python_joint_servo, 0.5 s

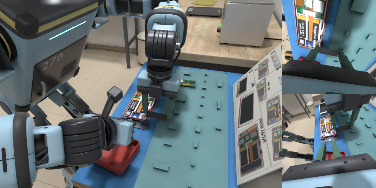R joints 128 61 -107 110 142 -51 105, 458 -158 72, -12 80 -58, 99 15 0, 20. L joints 124 5 -91 81 93 -85 -6, 513 -56 47, 0 -7 -100, 99 14 -1, 63. Torso joints 339. Base. Camera 689 -484 468, -37 70 -61, 89 45 -4
right.servo_j([2.232, 1.068, -1.874, 1.921, 2.481, -0.882, 1.828])
right.gripper.move(0.020)
left.servo_j([2.157, 0.084, -1.593, 1.408, 1.628, -1.487, -0.106])
left.gripper.move(0.063)
torso.move(0.339)
base.move(0.000, 0.000, 0.000)

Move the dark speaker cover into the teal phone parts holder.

right.servo_j([2.268, 1.067, -1.899, 1.926, 2.496, -0.879, 1.826])
left.servo_j([2.129, 0.060, -1.616, 1.226, 1.622, -1.413, -0.268])
left.gripper.move(0.057)
torso.move(0.334)
